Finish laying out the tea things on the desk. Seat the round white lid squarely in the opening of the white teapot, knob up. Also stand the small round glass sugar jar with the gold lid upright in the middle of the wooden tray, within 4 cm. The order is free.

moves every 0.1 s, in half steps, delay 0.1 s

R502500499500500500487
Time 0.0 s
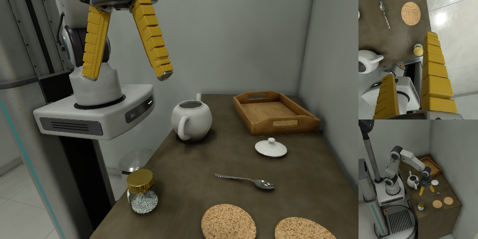C524 R484515328500600500469500405101e451424377

R498512501
R494532502
R488560504499500498500
R483588508496500498500
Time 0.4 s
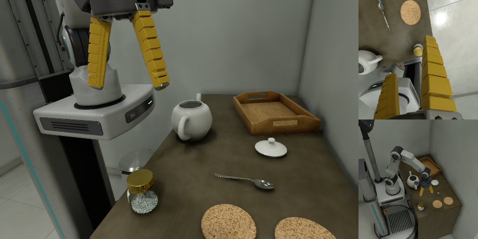C524 R483520328500600500469500405089e451425376

R478604511
R477608510496500498500
R479608508
R480608510496500498500
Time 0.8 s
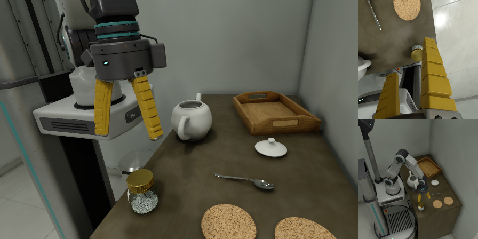C524 R478542330502600498469498405088e455428368

R483590508
R491566504
R496538501497500500500
hold
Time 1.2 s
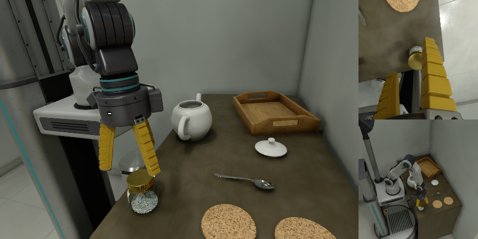C524 R475560332502600496469497405088e462436355

hold
hold
R500500500500500500500
R500504500
R501516502
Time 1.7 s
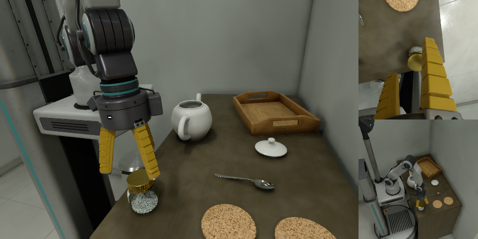C524 R475561332503600496469497405088e462437354

R501530502
R501548502
R500558500
R500558500
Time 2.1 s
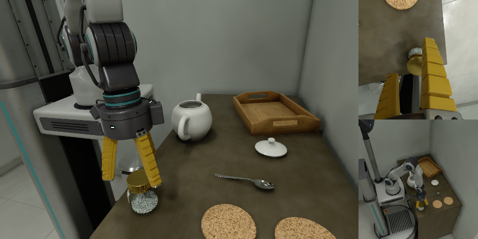C524 R475565332503600496469497405088e465442349

R502550499500500500488
R502538499
R500526500
R500512500
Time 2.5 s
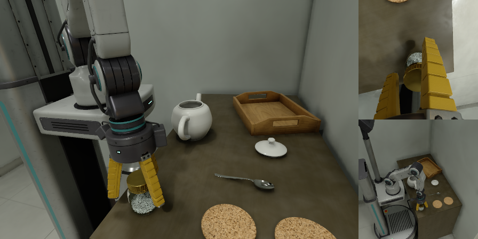C524 R475578332502600496469497405088e470451342

hold
R500500500500500500460
R500500500500500500460
R500500500500500500460
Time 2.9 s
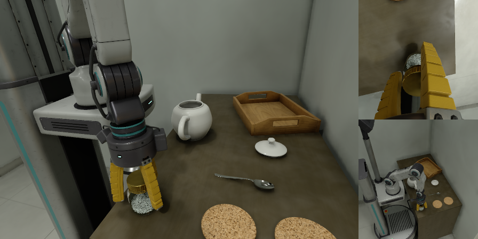C524 R475579332503600496469497405073e470452341

R500500500500500500460
R500500500500500500490
R500500500500500500490
R502500499500500500490
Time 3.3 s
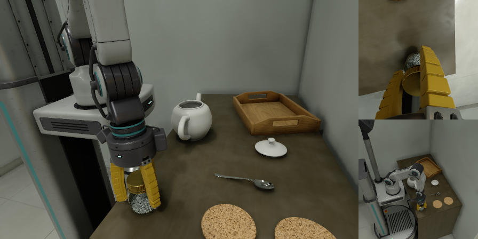C524 R475579332503600496469497405062e470452341

R502488499
R502472499
R500448500
R500426500
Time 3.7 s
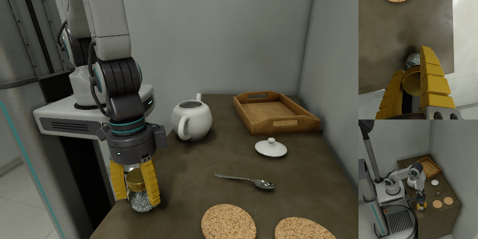C524 R475578332502600496469497405062e469450342

R500424500
R500442503500500500500
R501466502
hold
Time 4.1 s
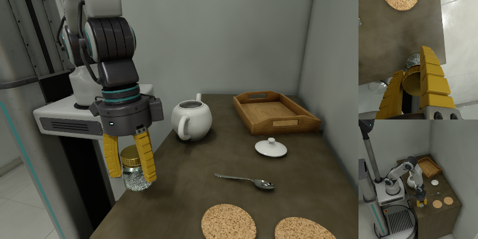C524 R475562332503600495469497405062e463438353

hold
hold
hold
R508490507500496500500
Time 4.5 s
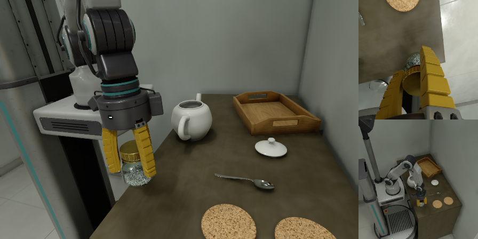C524 R475561332503600496469497405062e462437354

R518482517500490500500
R532480533500482500500
R547484547500476500500
R560484557500470500500
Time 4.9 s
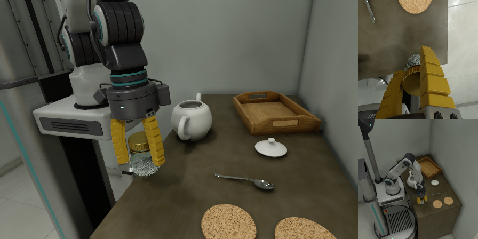C524 R480558337503600496478497402062e463435358

R568486564500464500500
R570488567500462500500
R571490569500464500500
R571492569500464500500
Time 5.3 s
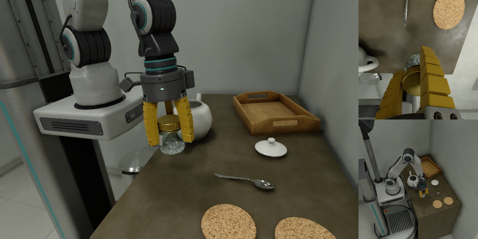C524 R492555349504600497501496400062e470433368

R571494569500464500500
R571496572500466500500
R573498571500466500500
R571498569500468500500
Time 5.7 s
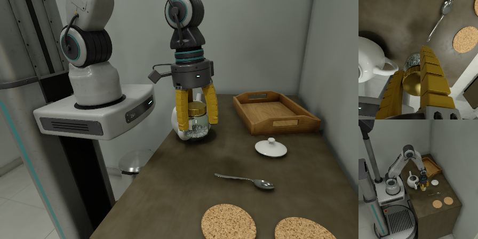C524 R507554363505600498526497404062e477434378

R571498569500470500500
R571500569500472500500
R571500569499474498500
R570502567499476498500
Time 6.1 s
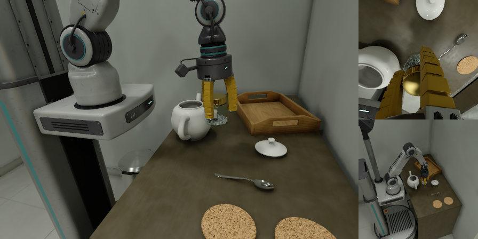C524 R524554380504600499550497413062e485437386

R570502567500476500500
R570504567500478500500
R570506567500480497500
R569508566500482497500
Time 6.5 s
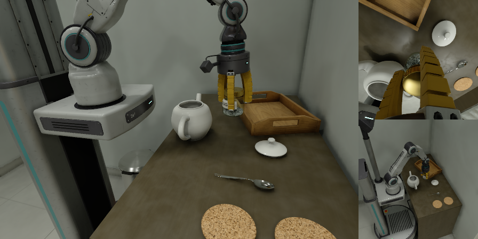C524 R539555394504600500563497423062e492442395

R569508566500484500500
R567510567500484500500
R567512567500484497500
R568514564500486497500
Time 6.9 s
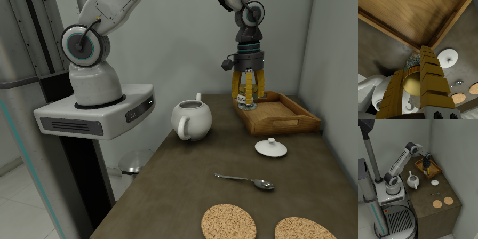C524 R554557409504600500573497431062e501450403

R567514563502488499500
R563518561500488500500
R557520557502490499500
R551522549500492497500
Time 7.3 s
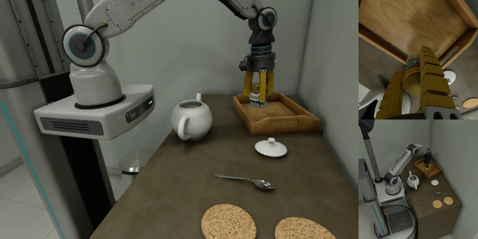C524 R568561423504600501579497438062e509463410

R545524544500494497500
R540526537502494499500
R535530534502494499500
R528532527
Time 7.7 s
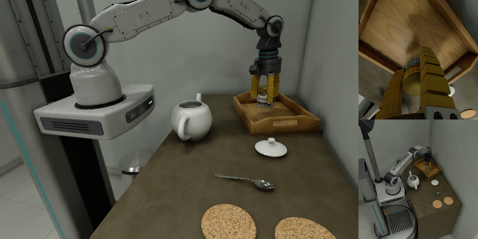C524 R578566432504600501582497442062e514478416

R520532520502498499500
R514532512502498499500
R508532507
R504526502
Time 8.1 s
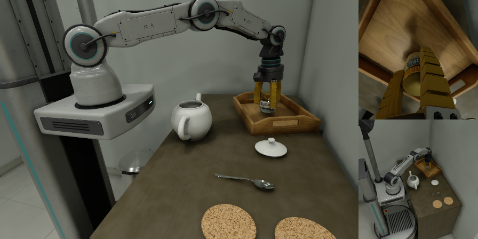C524 R582574436505600501583497444062e517491419

R500518500
R498510497
hold
hold
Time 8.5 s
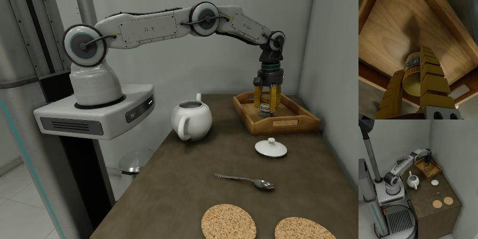C524 R582577436505600501583496444062e518495419

R499498498500500500500
hold
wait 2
R499500498500500500518
hold
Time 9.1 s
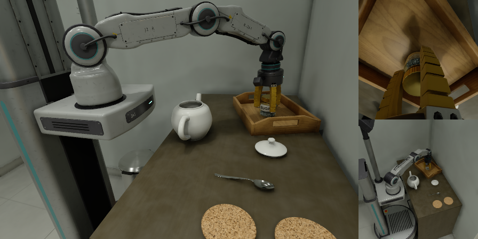C524 R582577436505600501583496444062e518495419

hold
hold
hold
hold
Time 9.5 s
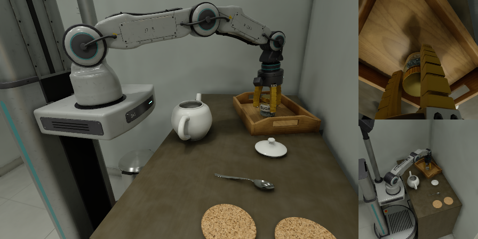C524 R582577436505600501583497444073e518496419

R499492498
R498476497
R498456497
R495436496
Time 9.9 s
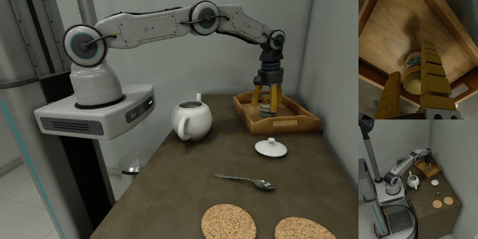C524 R582575436505600501583497444080e517494419

R494428495500500500462
R493430488
R492440479
R487448470
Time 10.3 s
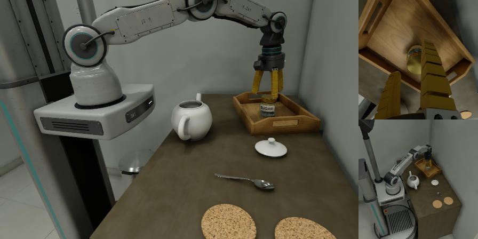C524 R581563436505600501583496444080e515483418

R483456460500500503500
R480464450
R478472437500500503500
R474480425
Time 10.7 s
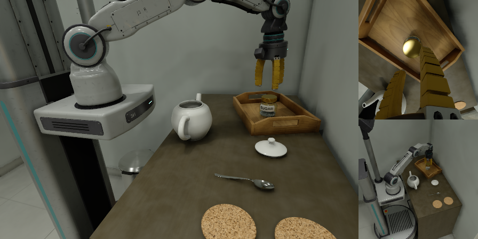C524 R578552427505600501583497444056e513472413

R472492416500500503500
R470502413
R469512408500500503500
R468522404500500503500
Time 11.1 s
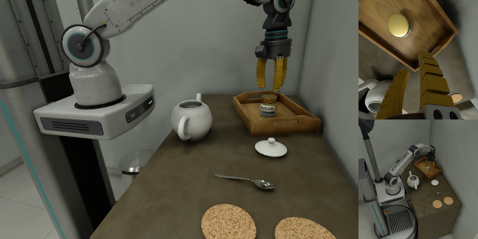C524 R572550410503600500583497444043e509463404

R469532401
R468540404500500503500
R470546413
R475550426
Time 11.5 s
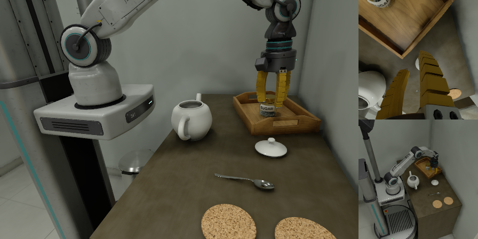C524 R566556390502600500583499444043e508461393

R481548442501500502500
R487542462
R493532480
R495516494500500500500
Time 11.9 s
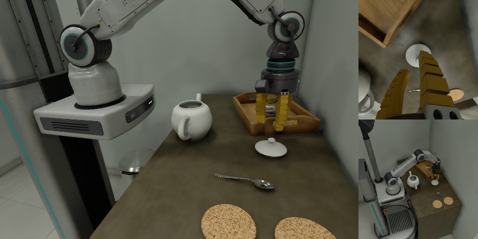C524 R562565378500600500583500444043e510465386

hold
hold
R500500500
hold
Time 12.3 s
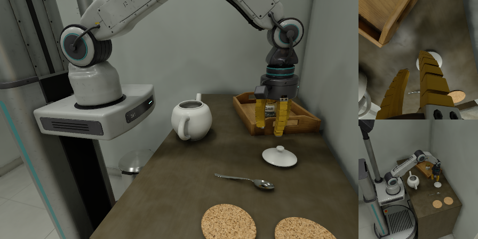C524 R561569377500600500583500444043e510466385

hold
R502498479
R503500458
R505508436
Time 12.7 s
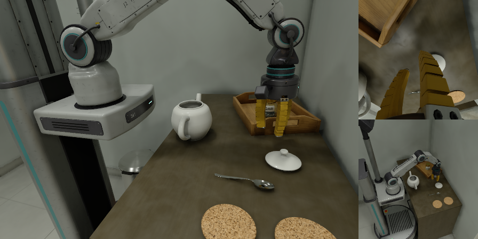C524 R562569375500600500583500444043e510466384

R507516430
R505532446
R503544470500500500487
R500544490
